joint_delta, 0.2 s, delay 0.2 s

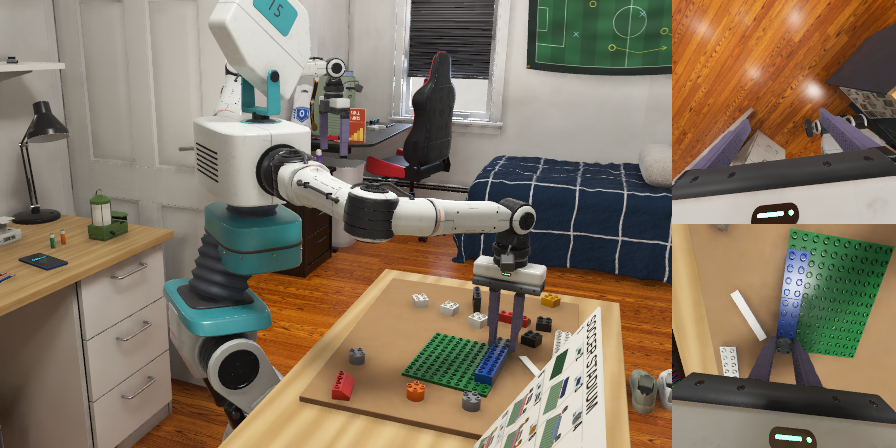R joints 95 94 -102 93 -91 83 -35, 348 -576 39, 0 0 -100, -56 83 0, 30. L joints -34 132 38 79 124 -92 15, 477 402 267, 0 0 -100, 0 -100 0, 128. Torso joints 310. Base. Camera -487 -1432 610, 45 85 -28, 88 -47 1

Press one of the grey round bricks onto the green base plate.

R486493488490504476497470 L497505502496502499501500 T499 B500500500
